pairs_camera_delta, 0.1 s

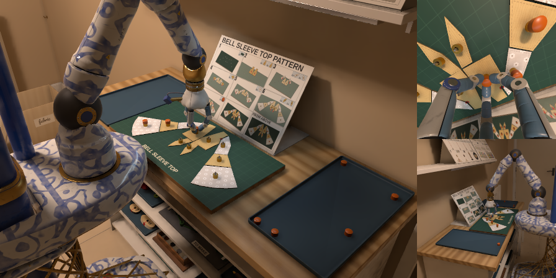R -42 -39 1240, 0 83 55, 34 -52 78, 11, tips 0 -14 145, 12 7 146, -11 6 145. Base. Camera 693, 0 -83 -55

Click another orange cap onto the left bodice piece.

position x=-1 y=+1 z=+1 rotation rx=-0.1 ry=-0.1 rz=+0.0 grip=-11 thumb thumb_x=+0 thumb_y=+14 thumb_z=-7 index index_x=-18 index_y=-12 index_z=-12 middle middle_x=+18 middle_y=-10 middle_z=-11 | base forward=+0 left=+0 turn_left=+0.0
